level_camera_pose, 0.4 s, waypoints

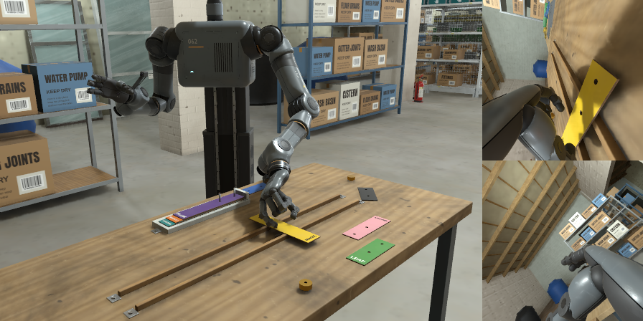R -410 161 1393, 32 -6 -95, -89 -36 -28, 96, tips 17 -13 122, 29 106 123, 6 107 125, -18 107 121. L 109 486 1069, 45 73 -51, 68 9 73, 36, tips 17 -11 113, 27 -82 115, 6 -44 74, -13 -40 67. Base. Camera 525, -1 28 96, 100 2 0
R397540598532494405411464472096t500500500i500500500m500500500r500500500 L527622517545573449568509573036t500500500i500500500m500500500r500500500 B500500500

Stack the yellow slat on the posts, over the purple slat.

L527626517545573449568509573036t500500499
